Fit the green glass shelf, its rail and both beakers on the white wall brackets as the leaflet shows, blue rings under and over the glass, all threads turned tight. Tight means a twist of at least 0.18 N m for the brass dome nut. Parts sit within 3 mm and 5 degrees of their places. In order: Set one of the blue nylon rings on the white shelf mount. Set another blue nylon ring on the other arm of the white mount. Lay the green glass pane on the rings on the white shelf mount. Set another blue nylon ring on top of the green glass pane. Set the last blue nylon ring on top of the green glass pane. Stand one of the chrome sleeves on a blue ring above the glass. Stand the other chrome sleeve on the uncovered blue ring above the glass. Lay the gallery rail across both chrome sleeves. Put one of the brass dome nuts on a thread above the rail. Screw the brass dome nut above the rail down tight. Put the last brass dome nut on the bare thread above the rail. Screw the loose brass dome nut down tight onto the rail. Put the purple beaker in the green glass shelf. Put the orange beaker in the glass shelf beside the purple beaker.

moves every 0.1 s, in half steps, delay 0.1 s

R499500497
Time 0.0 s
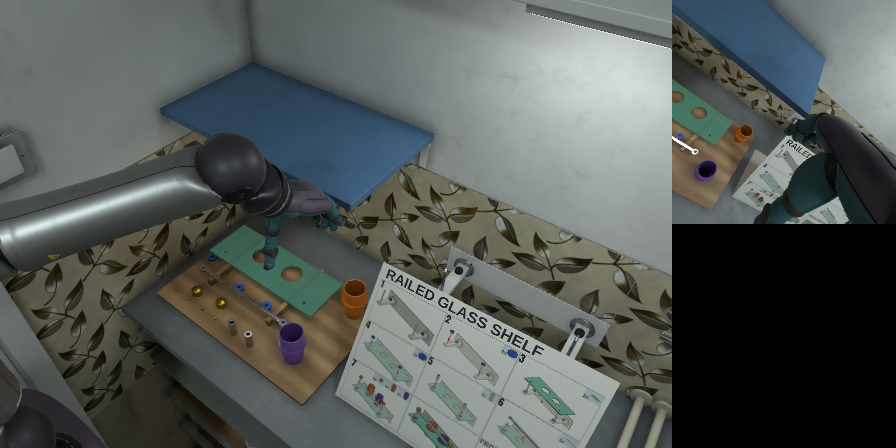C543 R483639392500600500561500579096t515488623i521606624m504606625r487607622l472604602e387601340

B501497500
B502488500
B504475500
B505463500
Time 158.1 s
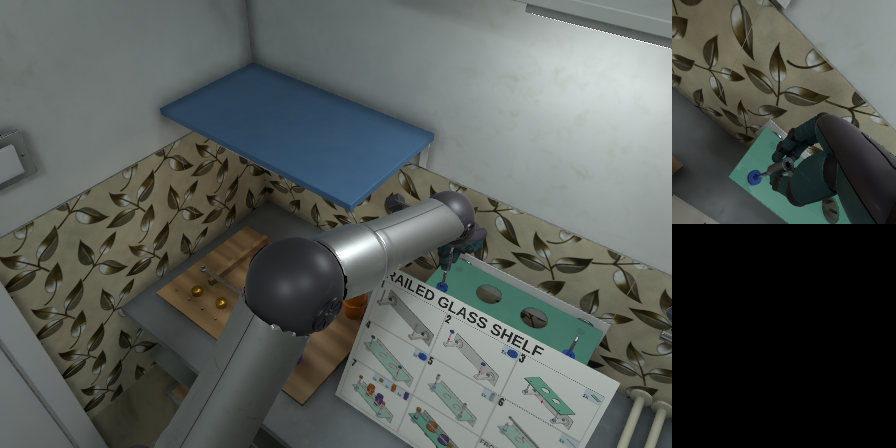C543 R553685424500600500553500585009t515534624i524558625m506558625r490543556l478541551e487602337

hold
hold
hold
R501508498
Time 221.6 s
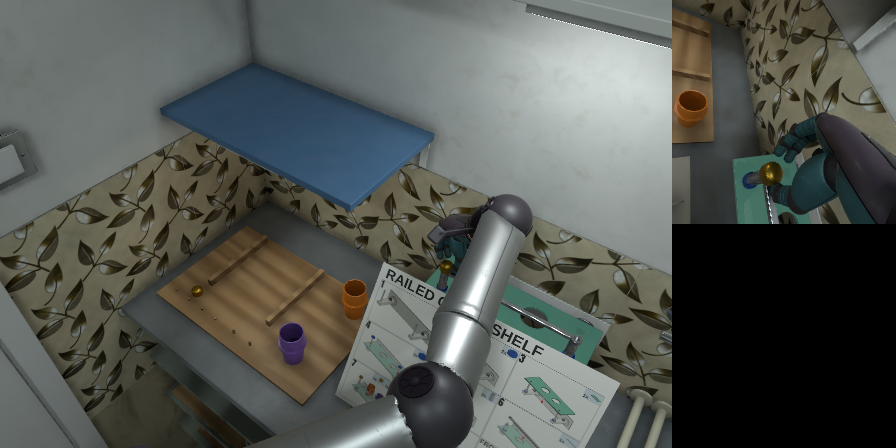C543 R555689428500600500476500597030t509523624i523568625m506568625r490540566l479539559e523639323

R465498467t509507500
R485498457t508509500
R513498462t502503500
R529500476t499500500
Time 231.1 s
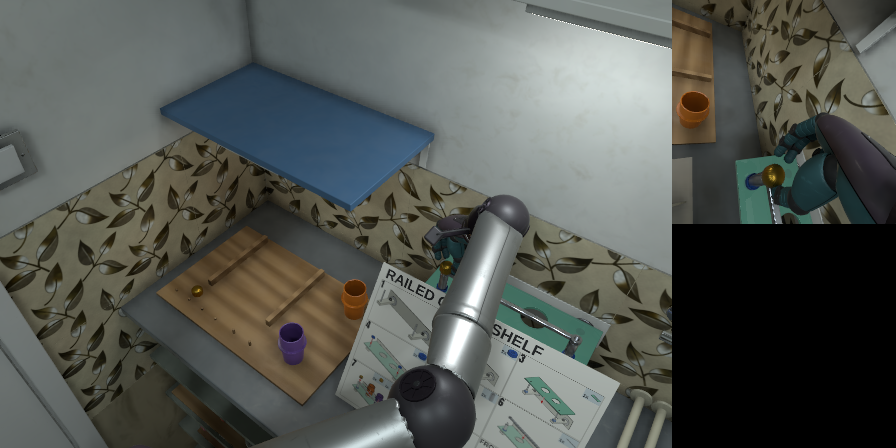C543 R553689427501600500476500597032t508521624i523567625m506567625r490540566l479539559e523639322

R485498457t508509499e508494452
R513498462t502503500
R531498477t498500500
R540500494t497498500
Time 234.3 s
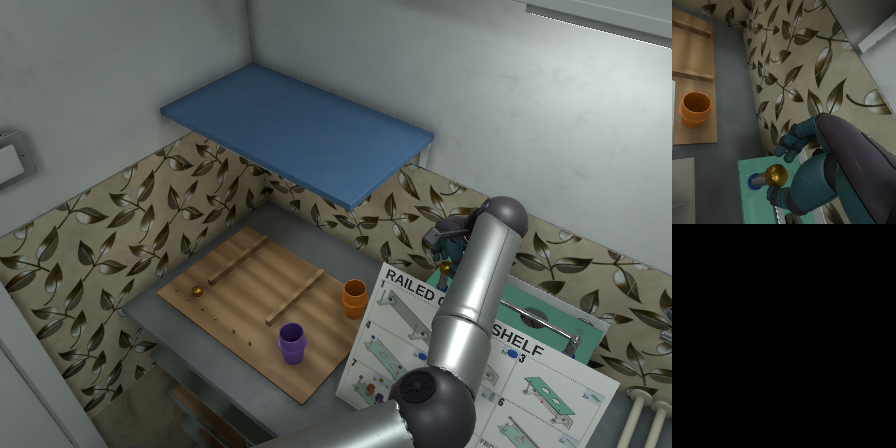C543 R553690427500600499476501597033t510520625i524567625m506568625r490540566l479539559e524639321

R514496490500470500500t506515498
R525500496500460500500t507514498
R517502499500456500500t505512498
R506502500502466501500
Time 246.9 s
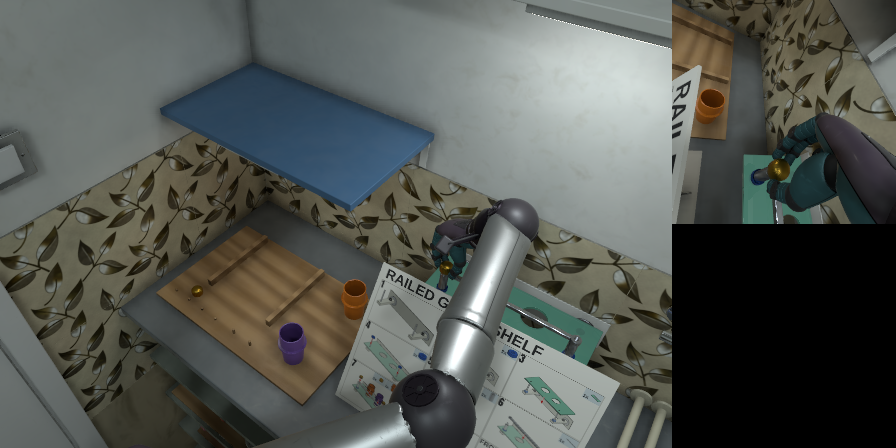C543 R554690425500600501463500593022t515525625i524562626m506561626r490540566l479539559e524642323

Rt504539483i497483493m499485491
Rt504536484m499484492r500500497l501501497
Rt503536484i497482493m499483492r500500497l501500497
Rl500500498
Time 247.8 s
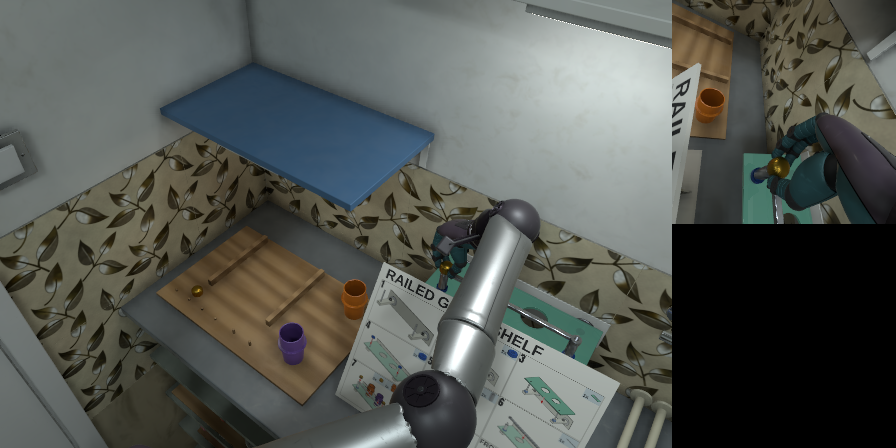C543 R554690425500600500463499593016t516529624i525561625m506559625r490540558l479540553e525642323

R495498496500514500500r500501499l500501499
R494498494500528500500
R494498494500538500500
R493498496500544500500r499501499l500501499
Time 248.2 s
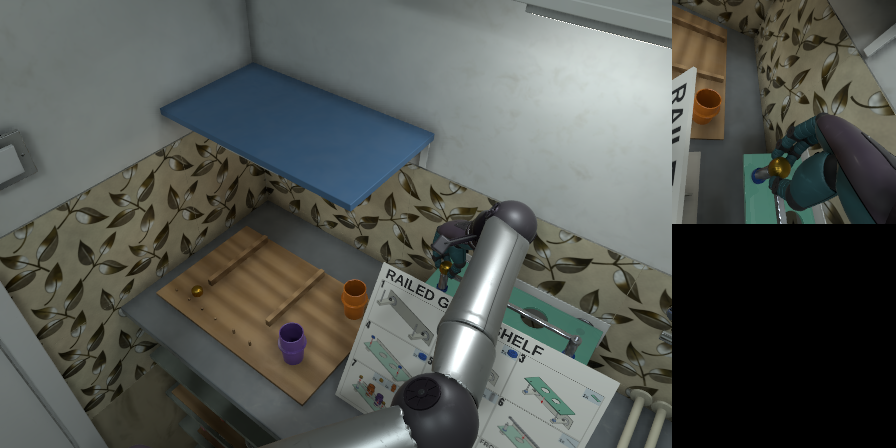C543 R554690424500600500471499596016t514529624i525561625m505560625r490541557l478541552e525641321

R495498496498546499500
R495498496498548499500
R497498497500548500500t510535485m500483491r500501499e480454483
R497498497500548500500
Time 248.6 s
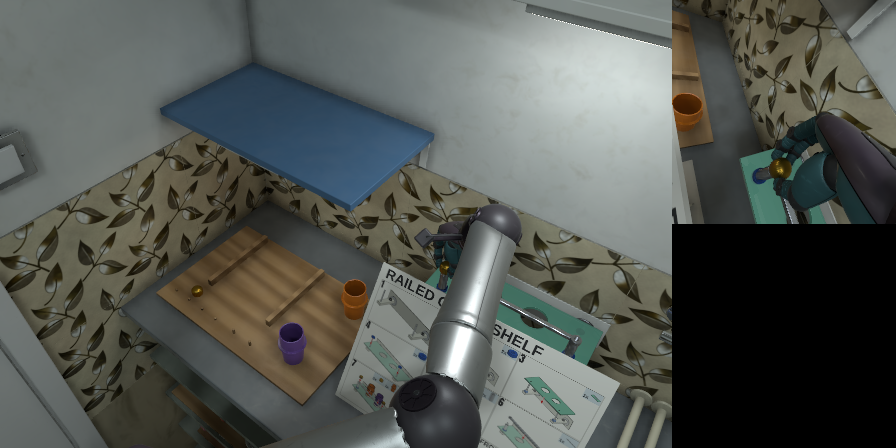C543 R554690424500600500494500600015t509530623i525560625m505561625r490542556l478542551e523634316

R497498497500548500500
R497498497501548498500t513535485m500481491
R499498497501548498500
R499498497501548498500
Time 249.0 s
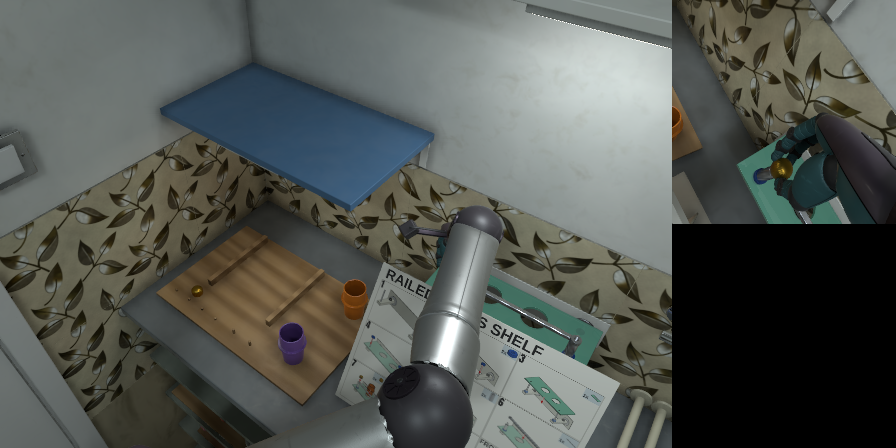C543 R553690424500600500519500598014t508531623i525559625m503561625r490543556l478542551e519627315

R498498499500548500500t515533485i495483492m503482490e459446522
R498498499498548499500
R496498499500550500500t517533485i494482491
R496496499500548500500
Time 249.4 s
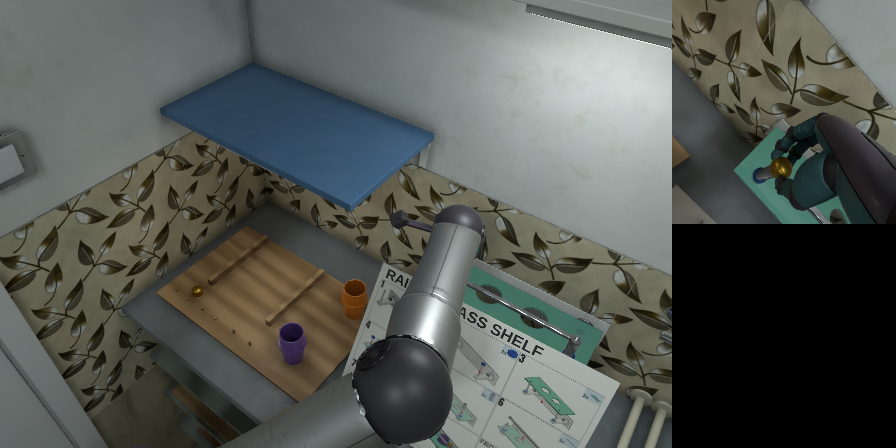C543 R554690424500600500542500591013t507532623i526559625m504561625r490543556l478542551e513618317

R497496497500536500500
Rt518533485m501483491
hold
hold
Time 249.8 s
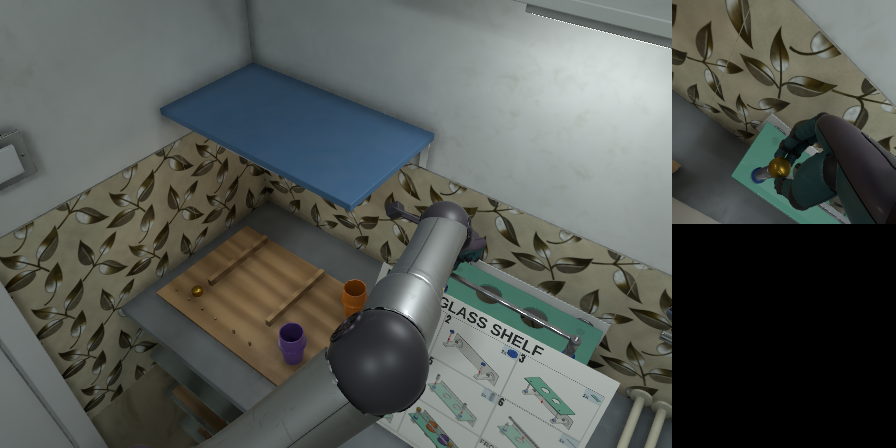C543 R554690424500600500557500582015t509532623i521563625m506560625r490543556l478542551e507612321

hold
hold
R496498499500500500500t518533484
hold
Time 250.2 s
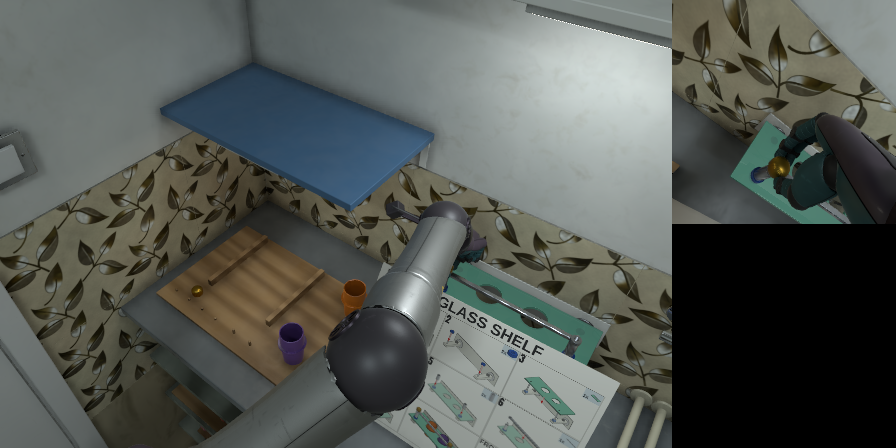C543 R554690424500600500558500581015t509532623i521563625m507560625r490543556l478542551e507612321

hold
hold
R498498499500500500500
Rt518534484i499477491
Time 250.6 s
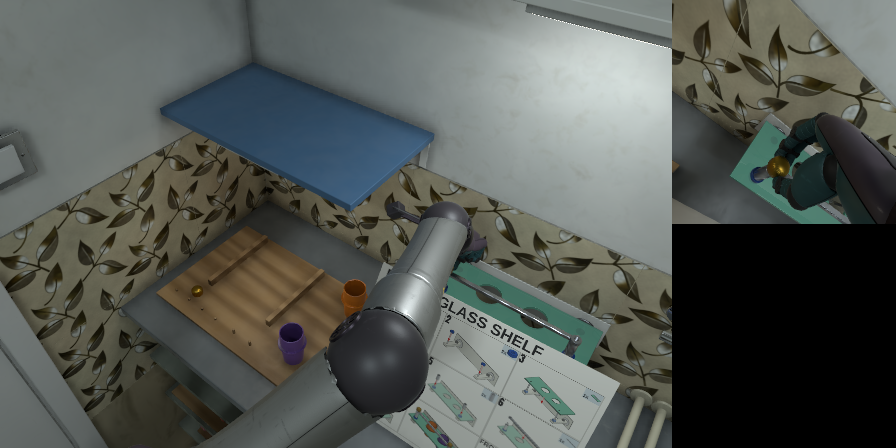C543 R554690424500600501558500582015t511531623i521563625m507560625r490543556l478542551e507612321

hold
hold
Ri495476490m498487493
hold
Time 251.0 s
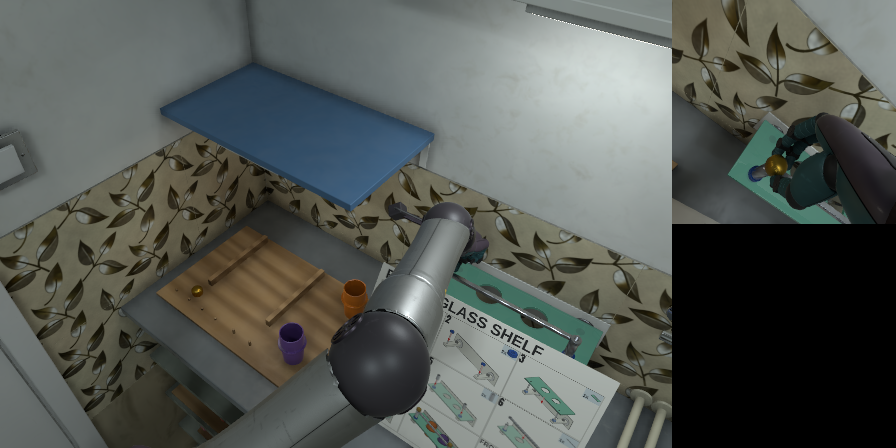C543 R555690423500600500557500582013t514532624i526563626m506556623r490543556l478542551e507612321

Ri495475489m499490495
Rm501497499
Rt509525489i501479492m501503502
Rt502508498i503493498m500503501
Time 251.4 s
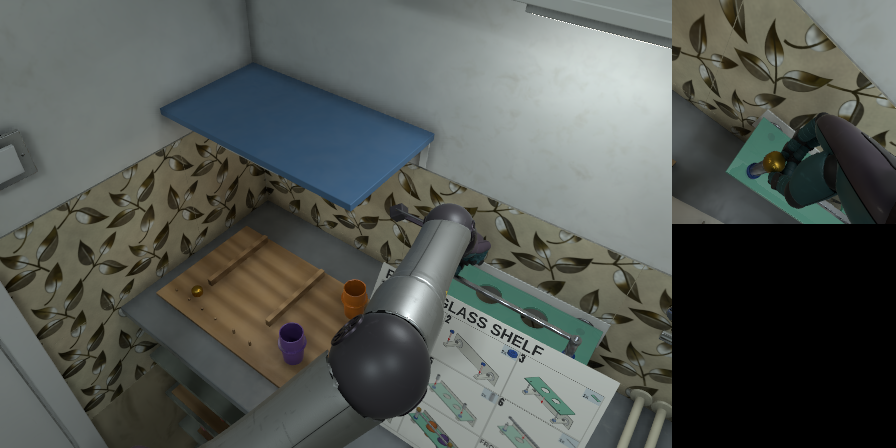C543 R556690422500600500558500582005t519534623i516562625m505546619r490543556l478542551e507612321

Rt497497500i503503501
Rt498496500i501505500m500504500
Rt500495500i501506501m500506501
Rt501493500i502507500m500516504r500500503l500498503
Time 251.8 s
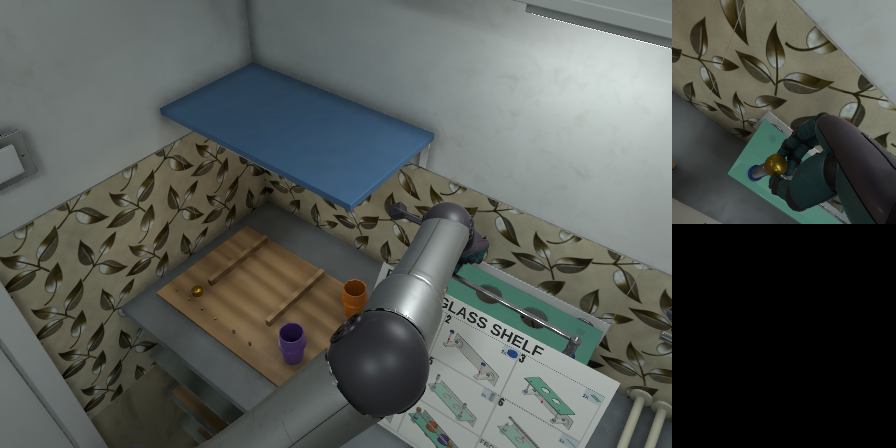C543 R555690423500600500558500581014t515529624i519567625m505549618r490543556l478542551e507612321

Ri503503500m501521506r500499503l500499503
Rt499497501i503499500m501522506r500498507l501498506
Rt499500501i503497500m501511504r500499503l501499503
Rm501500501r500500502
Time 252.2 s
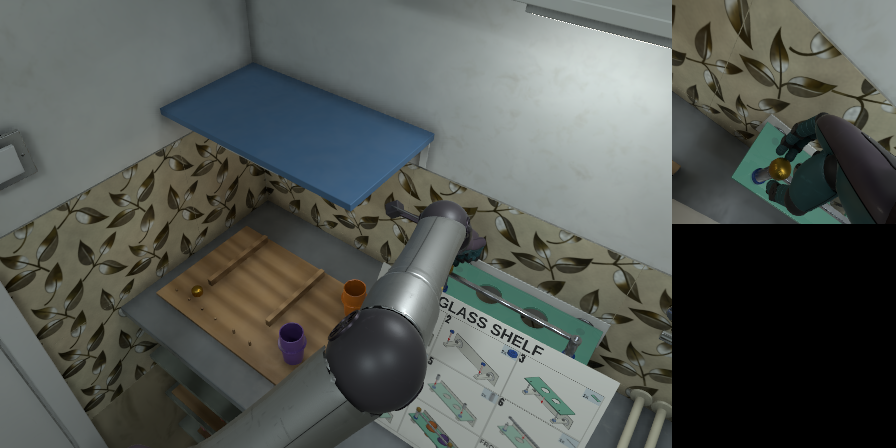C543 R554690425500600501558500582033t516523624i522570626m506572625r490541561l478540555e507612322

Rm500495500r500500502l500500502
hold
Rr500500502
Rr500500502l500500502
Rr500500502
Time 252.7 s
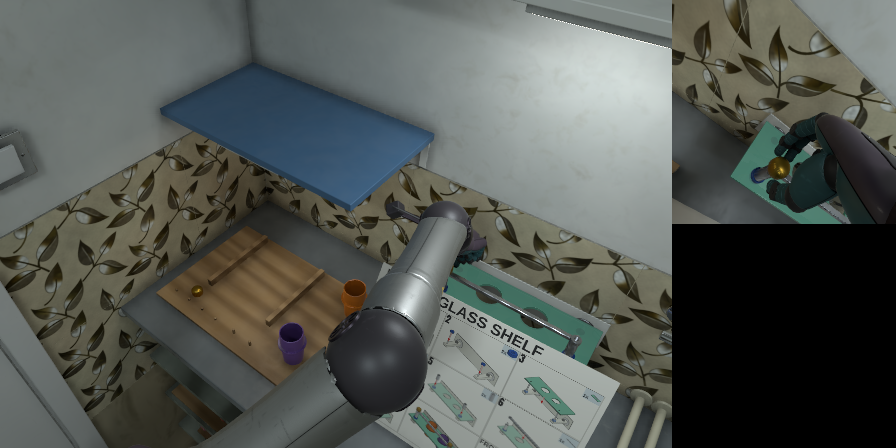C543 R554690424500600500558500582029t515524625i523569626m506569626r490541564l478540558e507612322

R497496497t500498500i500503500m500503500l501500501
R494486498500502500500r500499501
R490470499
R488444498
R488422492500498500500
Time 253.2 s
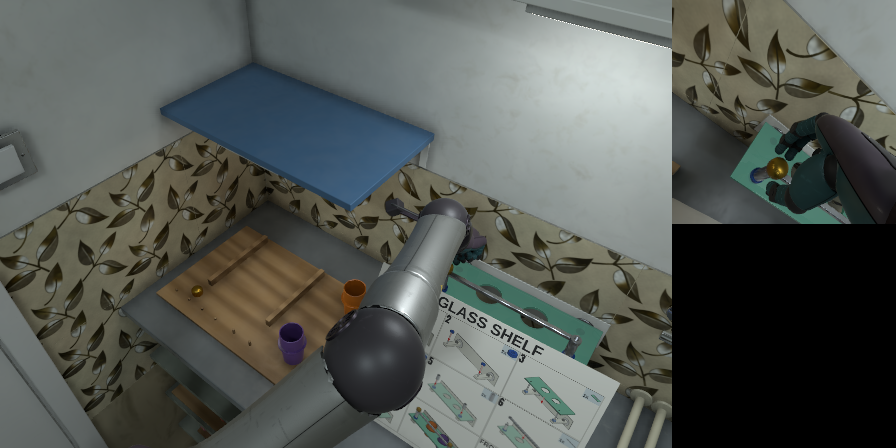C543 R554688424500600500558500581034t515522625i524571626m506572626r490540566l479540559e506611321

R478404471500494500500
R464394450500488500500
R443404426500482500500e460448417
R424422411498478499500e453448402
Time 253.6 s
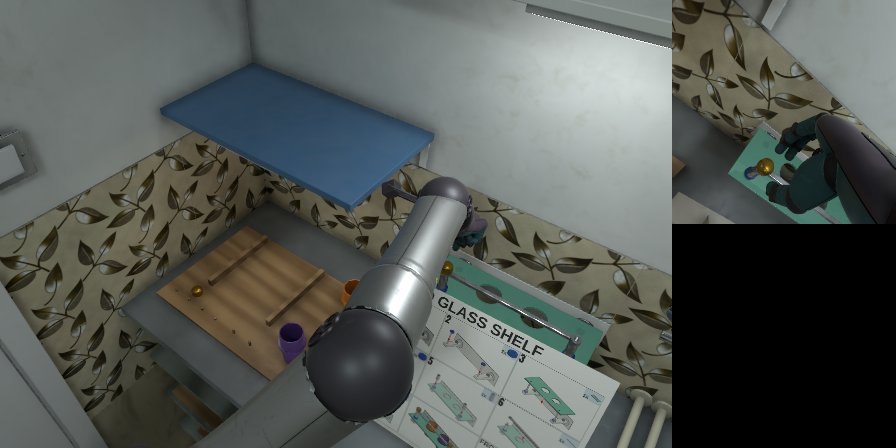C543 R550674420500600501555499583034t515522625i524572626m506572626r490540566l479540559e502606317

R407450406498472499500
R391476409498470499500
R379502419499466502500
R370524435499466502500
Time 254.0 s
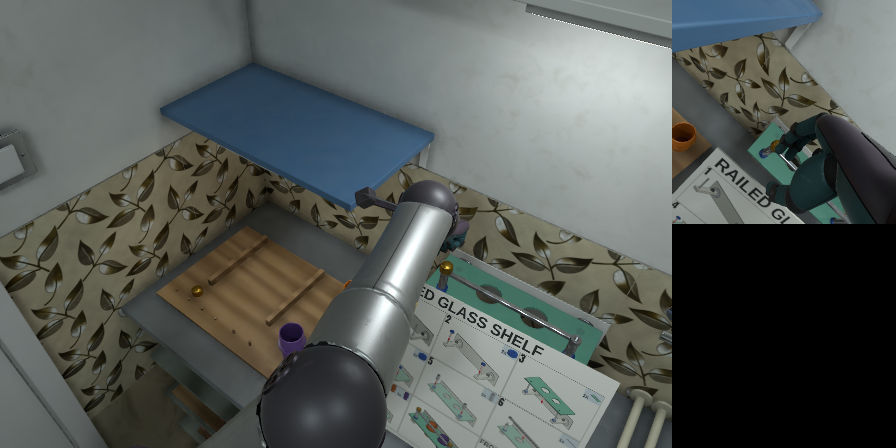C543 R536666406501600500543499590034t515522625i523572626m506572626r490540566l479540559e494598301

R366542459499466502500
R365556480499468502500e480490470
R367566502499470502500e492496497
R372570518499474502500e497496520
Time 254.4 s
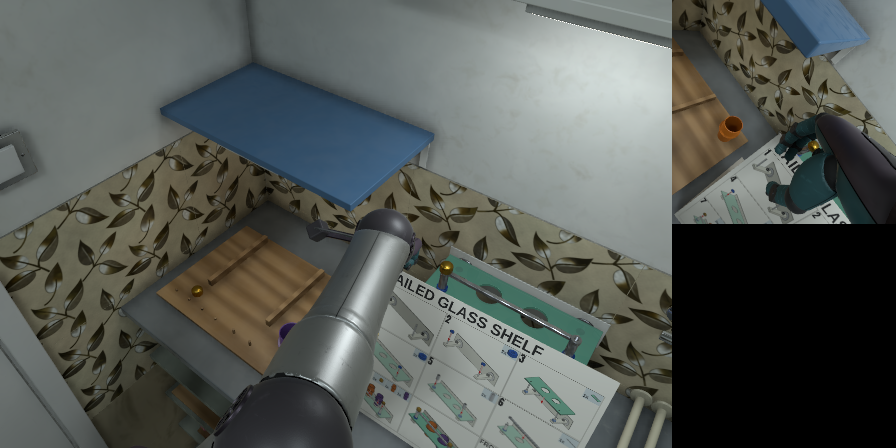C543 R516672400501600500527500596034t515522625i523572626m506572626r490540566l479540559e487594292

R375572534500476500500e499496546
R377572545500478500500
R382572555500480500500
R384572562500482500500
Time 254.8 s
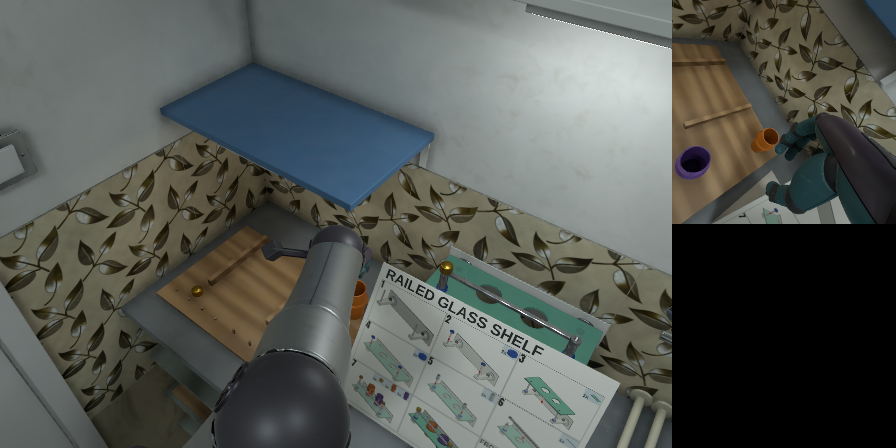C543 R498683406500600500514500599034t515522625i523572626m506572626r490540566l479540559e487594297

R387570565500484500500
R388568570502484501500
R388566570502486501500
R389564572502486501500
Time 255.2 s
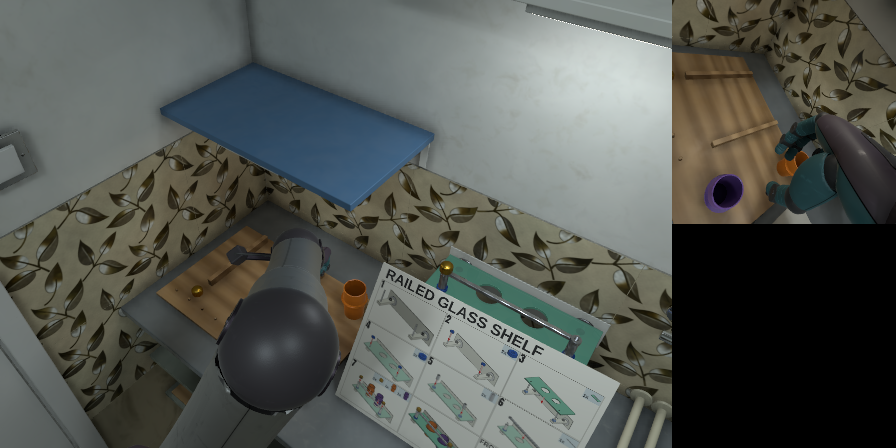C543 R480694416500600500505500600034t515522625i523572626m506572626r490540566l479540559e485593313

R388562574500488500500
R388562576500488500500
R386560576501490498500e435524617
R385558573503490499500e428528613
